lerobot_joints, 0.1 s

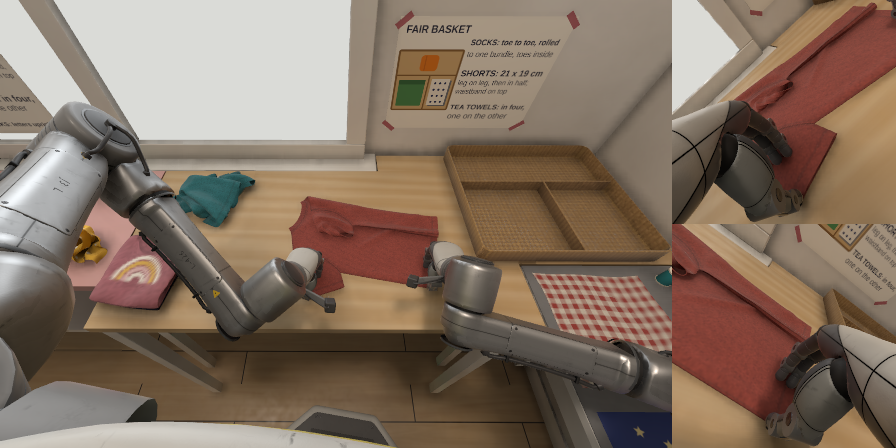R joints 28 47 -70 128 1 -84 86, 499 -159 857, 5 0 -100, 100 -4 5, 39, tips 14 24 134, 25 79 135, 7 79 135, -11 79 131. L joints 71 45 -125 135 3 -84 131, 434 114 858, 3 0 -100, -100 5 -3, 39, tips 14 -23 134, 24 -79 135, 6 -78 136, -11 -79 131. Torso joints 793. Base. Head 9 52. Camera 128 11 1485, 61 9 -78, 15 -99 0
{"right_j1.pos": 28.3, "right_j2.pos": 47.1, "right_j3.pos": -70.1, "right_j4.pos": 127.8, "right_j5.pos": 1.0, "right_j6.pos": -84.4, "right_j7.pos": 85.5, "right_grip.pos": 38, "right_thumb_x.pos": 14.2, "right_thumb_y.pos": 23.6, "right_thumb_z.pos": 133.8, "right_index_x.pos": 24.8, "right_index_y.pos": 79.1, "right_index_z.pos": 135.1, "right_middle_x.pos": 6.6, "right_middle_y.pos": 78.8, "right_middle_z.pos": 135.2, "right_ring_x.pos": -11.4, "right_ring_y.pos": 79.0, "right_ring_z.pos": 131.0, "left_j1.pos": 71.0, "left_j2.pos": 44.6, "left_j3.pos": -124.8, "left_j4.pos": 135.4, "left_j5.pos": 3.2, "left_j6.pos": -83.6, "left_j7.pos": 131.1, "left_grip.pos": 38, "left_thumb_x.pos": 14.1, "left_thumb_y.pos": -23.3, "left_thumb_z.pos": 134.0, "left_index_x.pos": 24.4, "left_index_y.pos": -79.1, "left_index_z.pos": 135.2, "left_middle_x.pos": 6.3, "left_middle_y.pos": -78.5, "left_middle_z.pos": 135.6, "left_ring_x.pos": -11.3, "left_ring_y.pos": -79.2, "left_ring_z.pos": 131.4, "t1.pos": 793.0, "forward.pos": 0.0, "left.pos": 0.0, "turn_left.pos": 0.0, "pan.pos": 8.6, "tilt.pos": 51.6}

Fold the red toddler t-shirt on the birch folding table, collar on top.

{"right_j1.pos": 28.4, "right_j2.pos": 47.0, "right_j3.pos": -70.1, "right_j4.pos": 127.4, "right_j5.pos": 0.9, "right_j6.pos": -84.1, "right_j7.pos": 85.5, "right_grip.pos": 37, "right_thumb_x.pos": 14.2, "right_thumb_y.pos": 23.6, "right_thumb_z.pos": 134.8, "right_index_x.pos": 24.8, "right_index_y.pos": 78.1, "right_index_z.pos": 135.1, "right_middle_x.pos": 6.6, "right_middle_y.pos": 76.8, "right_middle_z.pos": 135.2, "right_ring_x.pos": -11.4, "right_ring_y.pos": 78.0, "right_ring_z.pos": 131.0, "left_j1.pos": 70.9, "left_j2.pos": 44.5, "left_j3.pos": -124.7, "left_j4.pos": 135.1, "left_j5.pos": 3.1, "left_j6.pos": -83.6, "left_j7.pos": 131.1, "left_grip.pos": 37, "left_thumb_x.pos": 14.1, "left_thumb_y.pos": -24.3, "left_thumb_z.pos": 134.0, "left_index_x.pos": 24.4, "left_index_y.pos": -78.1, "left_index_z.pos": 135.2, "left_middle_x.pos": 6.3, "left_middle_y.pos": -76.5, "left_middle_z.pos": 135.6, "left_ring_x.pos": -11.3, "left_ring_y.pos": -77.2, "left_ring_z.pos": 131.4, "t1.pos": 792.5, "forward.pos": 0.1, "left.pos": 0.0, "turn_left.pos": 0.0, "pan.pos": 8.6, "tilt.pos": 51.6}
